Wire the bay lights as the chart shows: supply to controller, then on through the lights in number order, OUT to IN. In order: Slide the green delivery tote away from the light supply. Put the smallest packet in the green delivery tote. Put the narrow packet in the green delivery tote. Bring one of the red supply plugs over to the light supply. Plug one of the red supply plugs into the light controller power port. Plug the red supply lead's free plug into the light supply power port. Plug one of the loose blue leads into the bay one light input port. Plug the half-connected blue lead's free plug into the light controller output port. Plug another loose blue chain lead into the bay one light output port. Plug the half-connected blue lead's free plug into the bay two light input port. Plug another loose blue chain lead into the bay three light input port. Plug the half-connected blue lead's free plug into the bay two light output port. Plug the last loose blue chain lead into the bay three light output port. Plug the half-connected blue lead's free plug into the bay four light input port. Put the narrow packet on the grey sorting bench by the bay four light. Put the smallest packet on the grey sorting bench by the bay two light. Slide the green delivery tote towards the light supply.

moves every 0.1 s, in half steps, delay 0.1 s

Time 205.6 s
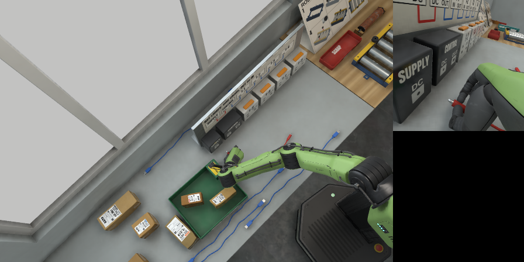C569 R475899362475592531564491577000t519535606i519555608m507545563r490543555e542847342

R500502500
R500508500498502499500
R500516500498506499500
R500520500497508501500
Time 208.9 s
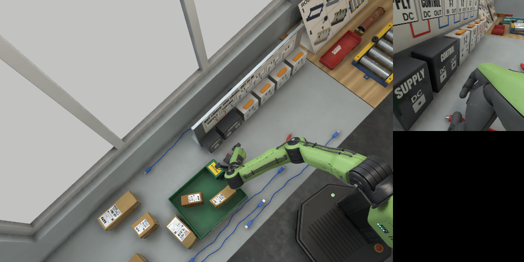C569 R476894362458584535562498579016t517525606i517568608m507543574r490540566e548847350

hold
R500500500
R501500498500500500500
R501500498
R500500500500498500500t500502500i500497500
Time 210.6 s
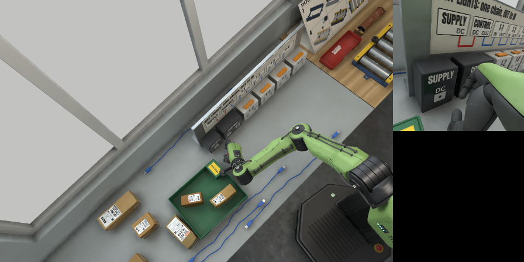C569 R470889361460590520506481598011t518528606i518566608m507543574r490540566e553840362

R489490491511466486500
R489490491512466488500
R489490491512466488500
R490490489513466487500
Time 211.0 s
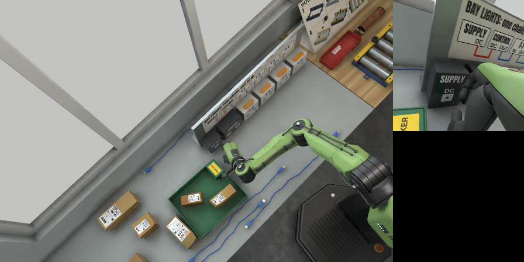C569 R468887360465592518480474594011t518528606i518566608m507543574r490540566e553836365

R488490488513466487500
R489492487512468488500
R490494489512470488500
R492494490511474490500
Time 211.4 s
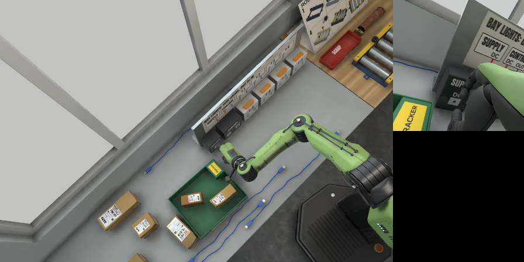C569 R466885358469593519456468584011t518528606i518566608m507543574r490540566e553833368

R493496491509480493500
R496498495505486496500
R497498498504492498500
hold
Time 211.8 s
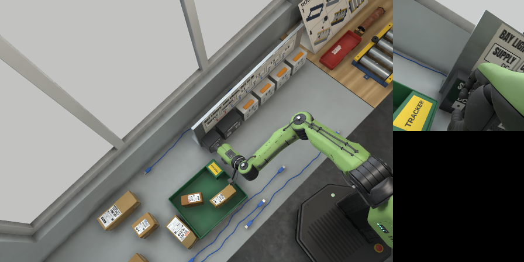C569 R465884357471594520444466576011t518528606i518566608m507543574r490540566e553832369

hold
hold
R501498498
R501488498e500488500
R500472500e500472500
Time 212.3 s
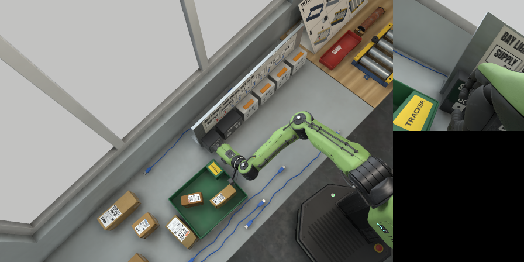C569 R465884356471594520443466575011t518528606i518566608m507543574r490540566e553831369

R500456500e500458500
R502446501e499450502
R502442501e499448502
R502446501e499450502
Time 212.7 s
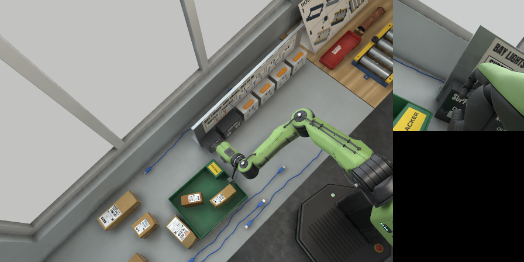C569 R465873356471593521444466575011t518528606i518566608m507543574r490540566e553821369

R500450500e500452500
R500452500e500454500
R500452500e500454500
R502450501e500452500
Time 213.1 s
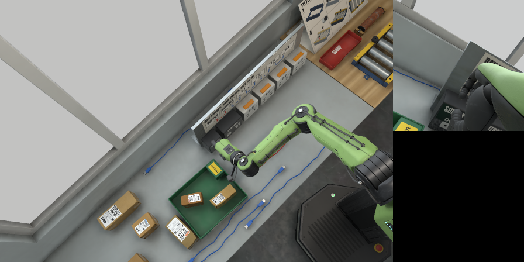C569 R465863356471593521444466575011t518528606i518566608m507543574r490540566e553811369

R502450501e500452500
R500452500e500454500
R500462500e503458499
R500476500e503470499
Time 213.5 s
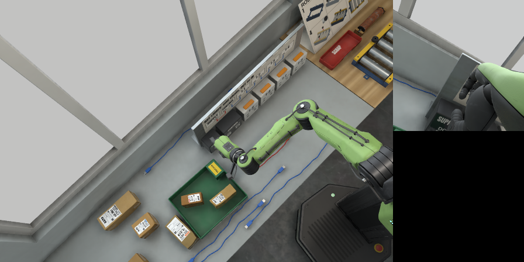C569 R465854356471593520443466575011t518528606i518566608m507543574r490540566e553802369

hold
hold
hold
hold
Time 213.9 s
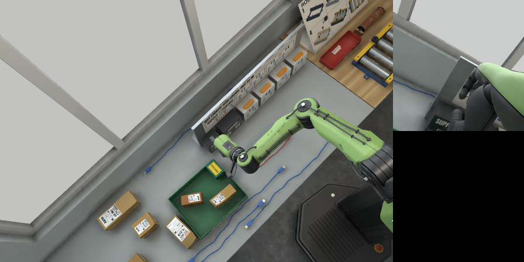C569 R465853357471594520443466575011t518528606i518566608m507543574r490540566e553800369

R498506499502492497500
R497518501505484491500
R495530504507476488500
R495536504508470486500
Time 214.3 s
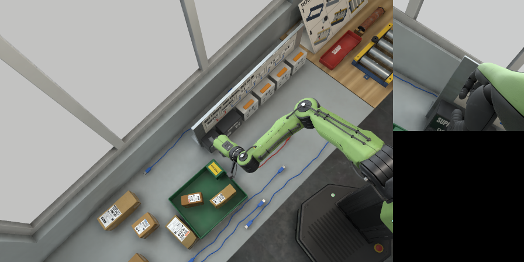C569 R464856357474594520435467568011t518528606i518566608m507543574r490540566e554800369

R495538504511466486500
R496538502511464486500
R498538503511464486500
R501538503510466487500
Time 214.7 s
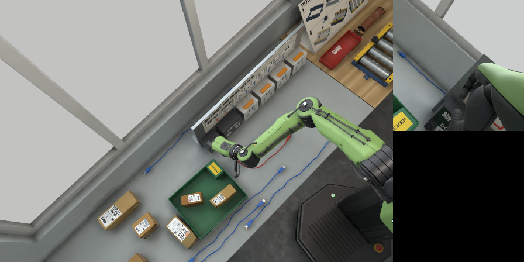C569 R464864358479595522417470547011t518528606i518566608m507543574r490540566e556801370

R502538504510466487500
R504540505512464488500
R507538504512464488500
R508536502511464490500
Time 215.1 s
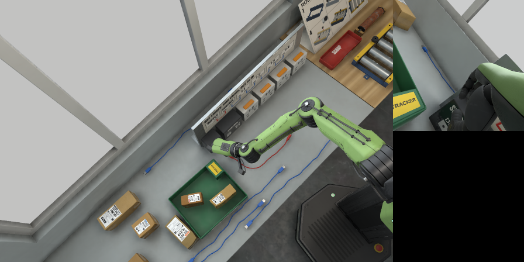C569 R464872359481595525406475522011t518528606i518566608m507543574r490540566e558802371

R510536503511464493500
R511536504511464493500
R514536504513464494500
R517536503513464494500
